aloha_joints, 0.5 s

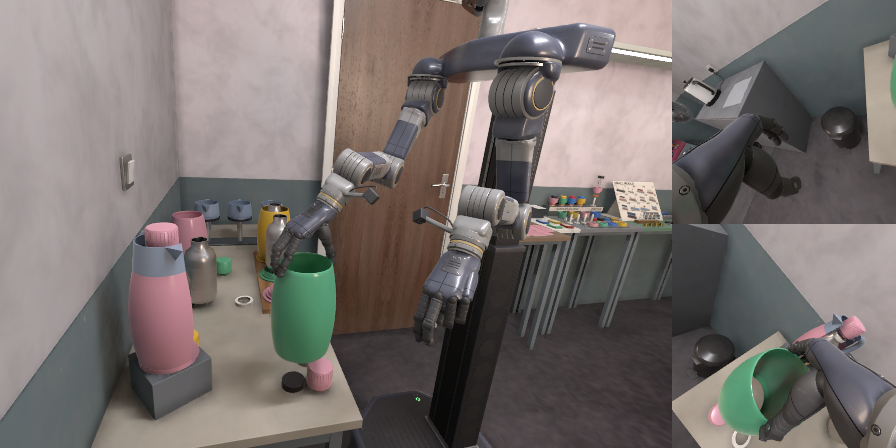R joints -39 47 -17 47 -9 -62 37, 523 207 321, 1 0 -100, 94 34 0, 96, tips 15 -18 120, 21 110 122, 4 110 123, -13 105 121, -28 102 103. L joints 12 -10 27 111 4 -65 2, 336 421 291, 0 0 -100, -78 -63 0, 58, tips 15 -10 124, 24 -84 125, 6 -84 125, -10 -40 66, -21 -39 59. Torso joints 829. Base. Camera 675 904 635, -28 -92 -29, -96 27 8
[0.204, -0.182, 0.470, 1.941, 0.063, -1.137, 0.030, 0.61, 0.015, -0.010, 0.124, 0.024, -0.084, 0.125, 0.006, -0.084, 0.125, -0.010, -0.040, 0.066, -0.021, -0.039, 0.059, -0.687, 0.820, -0.293, 0.828, -0.158, -1.085, 0.642, 1.00, 0.015, -0.018, 0.120, 0.021, 0.110, 0.122, 0.004, 0.110, 0.123, -0.013, 0.105, 0.121, -0.028, 0.102, 0.103, 0.829, 0.000, 0.000, 0.000]

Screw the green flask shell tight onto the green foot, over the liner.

[0.205, -0.189, 0.472, 1.946, 0.068, -1.137, 0.027, 0.61, 0.015, -0.010, 0.124, 0.024, -0.083, 0.125, 0.006, -0.084, 0.125, -0.010, -0.041, 0.066, -0.021, -0.039, 0.060, -0.689, 0.815, -0.294, 0.840, -0.160, -1.093, 0.644, 1.00, 0.013, -0.006, 0.122, 0.020, 0.098, 0.126, 0.005, 0.103, 0.124, -0.012, 0.098, 0.123, -0.028, 0.103, 0.104, 0.829, 0.002, 0.000, 0.000]
